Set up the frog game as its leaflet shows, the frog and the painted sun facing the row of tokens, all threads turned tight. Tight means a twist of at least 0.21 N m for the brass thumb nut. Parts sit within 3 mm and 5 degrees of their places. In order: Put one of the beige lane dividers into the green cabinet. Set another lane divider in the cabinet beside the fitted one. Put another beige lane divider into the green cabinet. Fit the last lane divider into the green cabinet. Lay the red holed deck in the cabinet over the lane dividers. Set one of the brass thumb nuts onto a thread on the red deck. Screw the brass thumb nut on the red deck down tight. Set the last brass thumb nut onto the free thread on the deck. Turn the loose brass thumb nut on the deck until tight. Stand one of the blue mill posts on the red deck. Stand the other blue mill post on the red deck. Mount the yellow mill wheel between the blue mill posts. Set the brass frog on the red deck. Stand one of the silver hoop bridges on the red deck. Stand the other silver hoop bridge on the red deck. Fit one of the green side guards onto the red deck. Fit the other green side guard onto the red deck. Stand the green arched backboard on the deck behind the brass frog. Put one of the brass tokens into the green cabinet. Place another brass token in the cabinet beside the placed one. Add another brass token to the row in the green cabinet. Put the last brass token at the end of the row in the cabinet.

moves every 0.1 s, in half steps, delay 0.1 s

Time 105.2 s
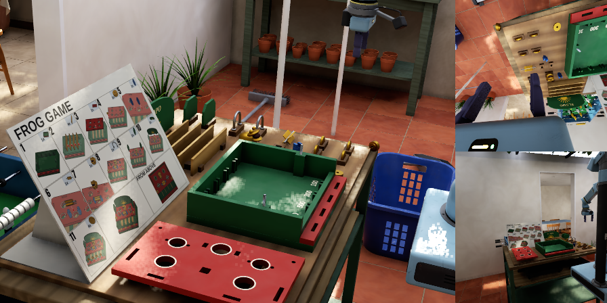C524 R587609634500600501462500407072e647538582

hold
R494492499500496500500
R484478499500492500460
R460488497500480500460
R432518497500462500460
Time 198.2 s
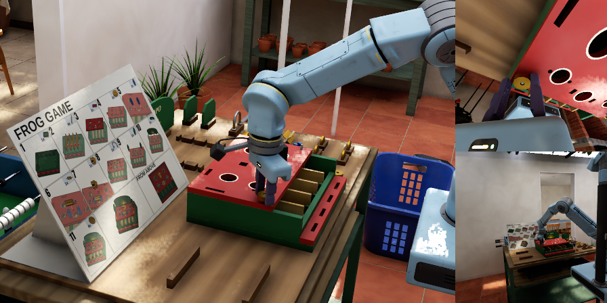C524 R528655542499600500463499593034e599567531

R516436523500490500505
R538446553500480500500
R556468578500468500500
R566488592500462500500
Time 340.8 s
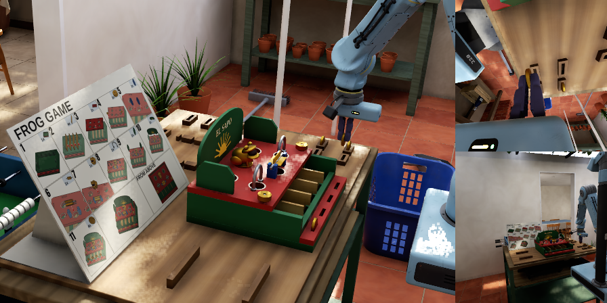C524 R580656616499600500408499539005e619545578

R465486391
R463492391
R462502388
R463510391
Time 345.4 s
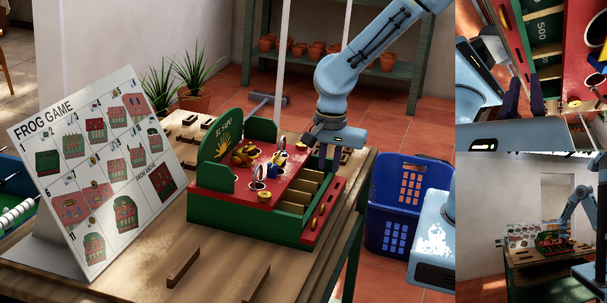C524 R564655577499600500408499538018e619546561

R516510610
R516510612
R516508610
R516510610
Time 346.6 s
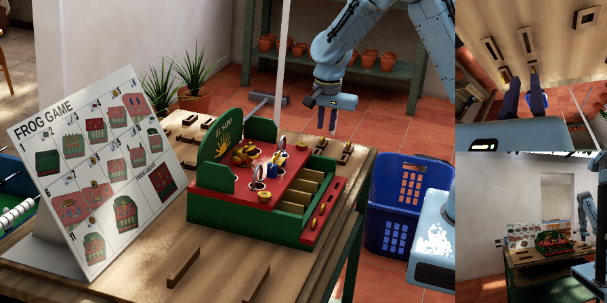C524 R574662648500600500408500538018e602555596

R502518512
hold
hold
hold
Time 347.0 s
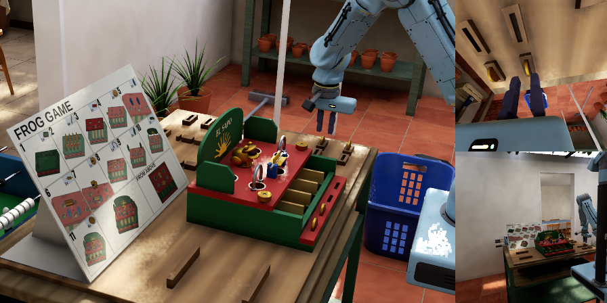C524 R574666653500600500408500538018e598558600

hold
R502512498
R502524498
R502528498
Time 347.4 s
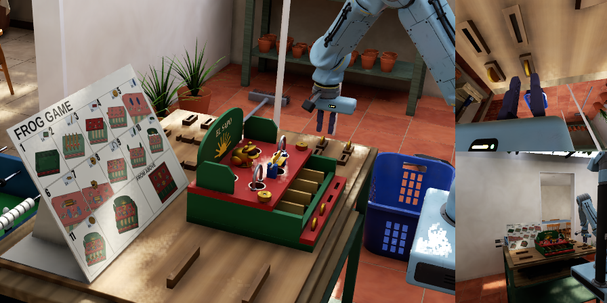C524 R574667653499600500408499538018e598559600

R502524498
R502520500
R500516500
R500508498
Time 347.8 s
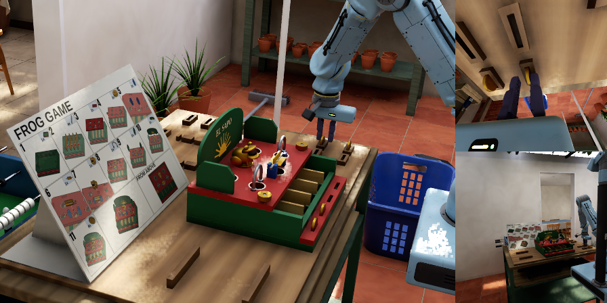C524 R575673653500600500408500538018e596561603

R502502498
hold
hold
R500500500500500500482
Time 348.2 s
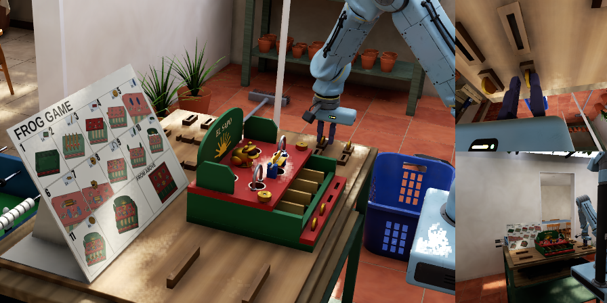C524 R575674653499600500408499538018e596561603

hold
hold
hold
hold
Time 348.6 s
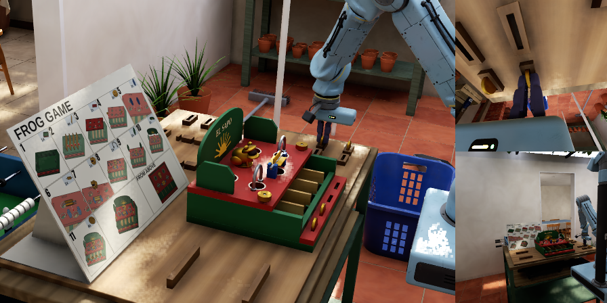C524 R575674653499600500408499538005e596561603

hold
hold
hold
R500488500
R500476500
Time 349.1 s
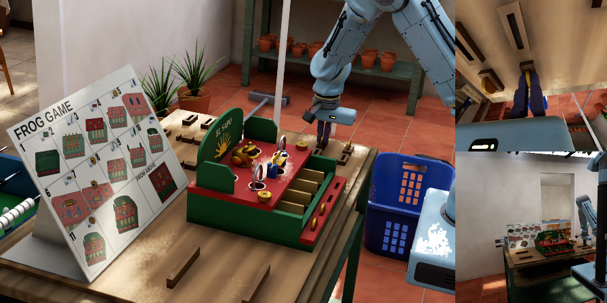C524 R575674652499600500408499538005e596561603

R500466500
R499460496
R498448475
R494442448
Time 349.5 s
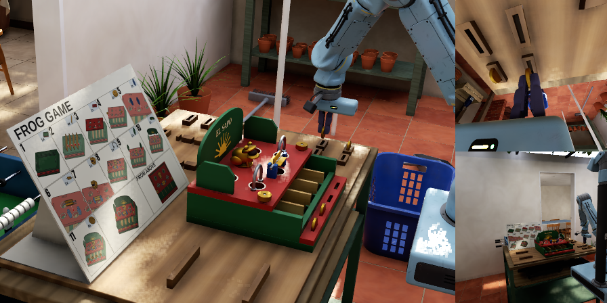C524 R575667652499600500408499538005e599558600

R491452417
R487470394
R487482384
R487484380
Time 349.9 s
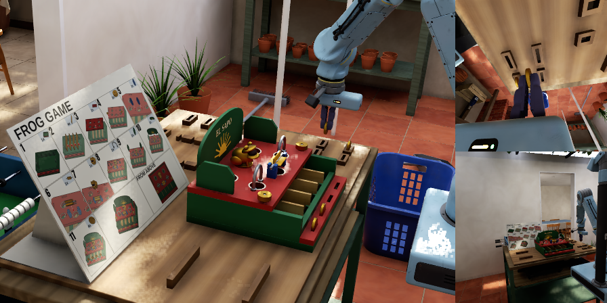C524 R573657633499600501408499538005e607550587

R489486381
R487488380
R487490380
R487492384
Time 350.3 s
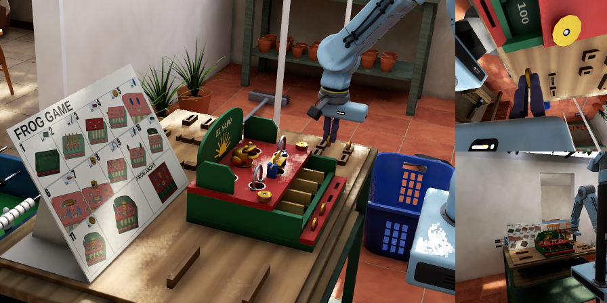C524 R570654606499600501408499539005e617545574

R489502385
R489514385
R488530391
R489542405
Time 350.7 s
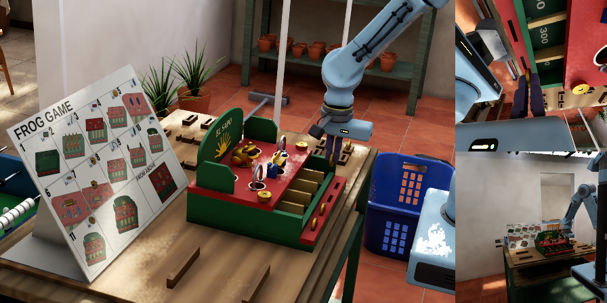C524 R568655581499600500408499539005e621544566

R492544438
R497540469
R500522490
R500508498
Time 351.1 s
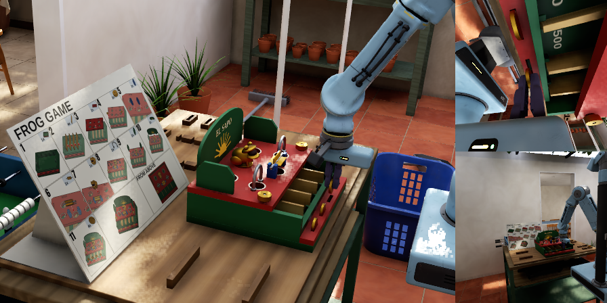C524 R567664569499600500408499538005e615547558

hold
hold
hold
hold
hold
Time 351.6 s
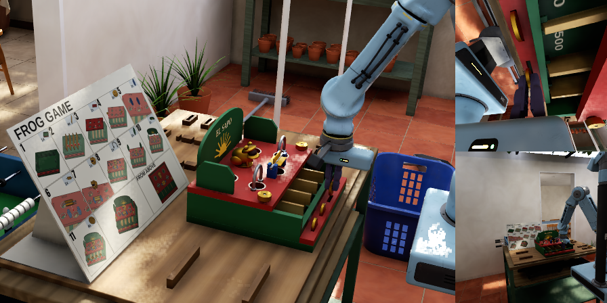C524 R567664569499600500408499538005e614548558

R498506500
R498510500
R500510500
R500508500
R500510500
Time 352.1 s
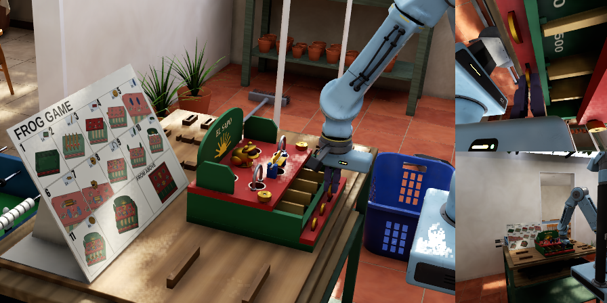C524 R566666569499600500408499539005e613549558

R500512500
R500514500
R500514500
hold
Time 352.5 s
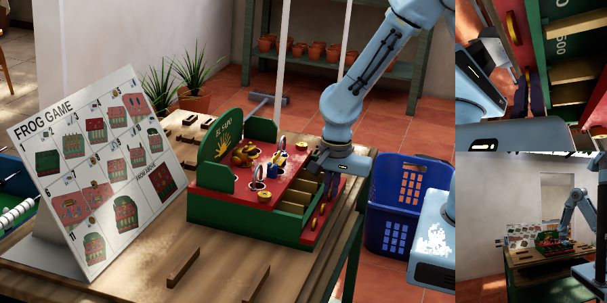C524 R567669569499600500408499538005e610550557

R500502500
hold
hold
hold
R500500500500500500510
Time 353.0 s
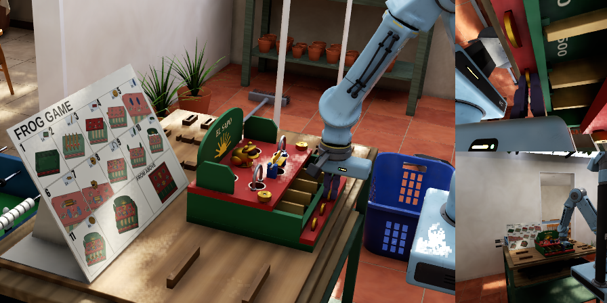C524 R567670569499600500408499538005e609550557

R500500500500500500508
hold
hold
hold
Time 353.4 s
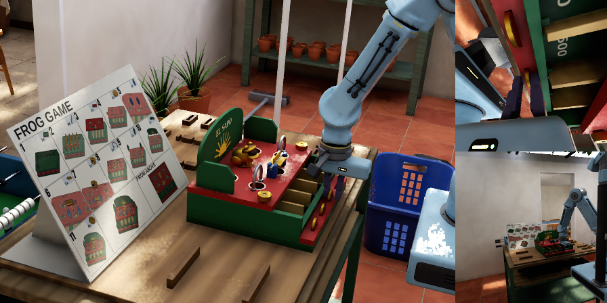C524 R567670569499600500408499538014e609550557

hold
R500482500
R500462502
R504446513
R509442530500500500504
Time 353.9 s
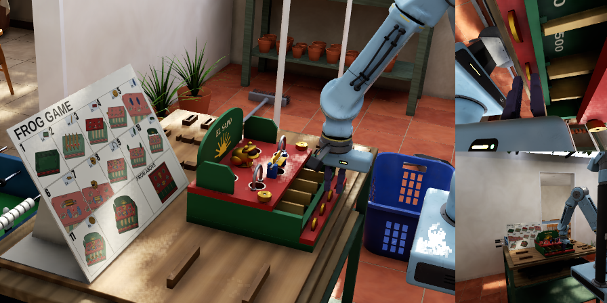C524 R567664569499600500408499538014e613548558

R520458564e538482529
R529482594
R534498611
R536504613
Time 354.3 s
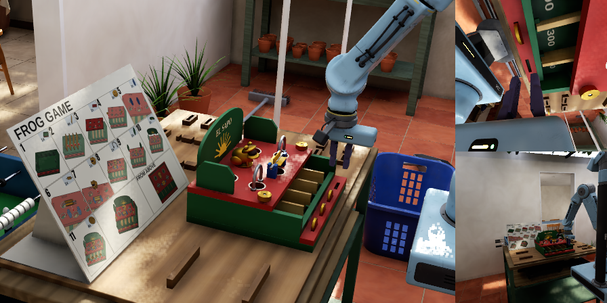C524 R571657585499600500408499538018e621544564

R536508611
R534510611
R535510609
R534508611
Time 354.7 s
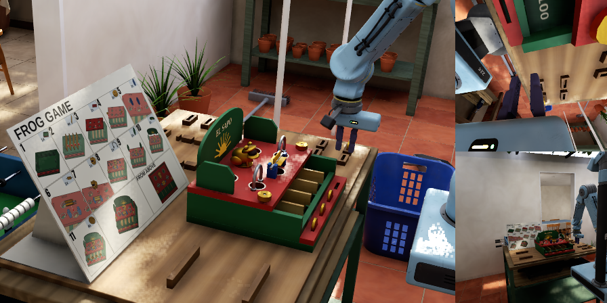C524 R579659610499600500408499538018e619544575

R532508611
R534510613
R533516607
R531522594
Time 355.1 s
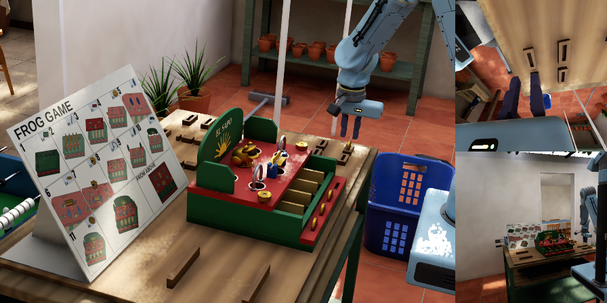C524 R586661634499600500408499538018e614547587

R522528566
R511528534
R504518513
hold
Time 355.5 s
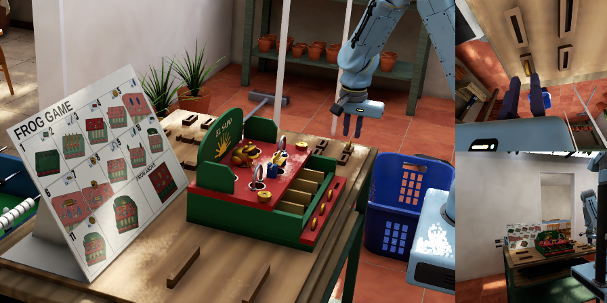C524 R590666646499600500408500538018e609552598

R500500500
hold
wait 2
R502512500
R504524499502500498500
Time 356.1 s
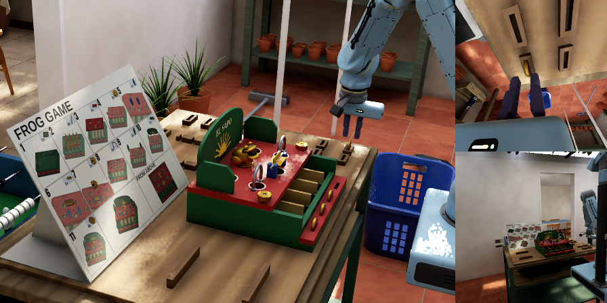C524 R590666646499600500408499538018e608552598

R502528498
R500524498
R502520500
R502516498
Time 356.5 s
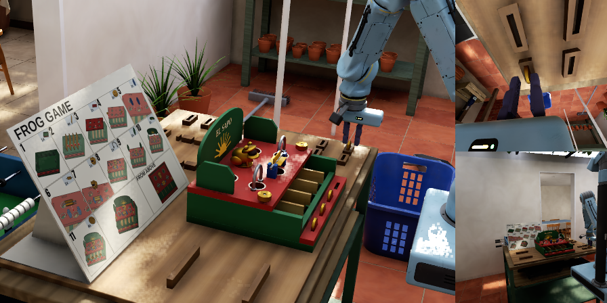C524 R591672646500600501408500538018e605554601

R500508498
hold
R502500500
R502500500500500500482
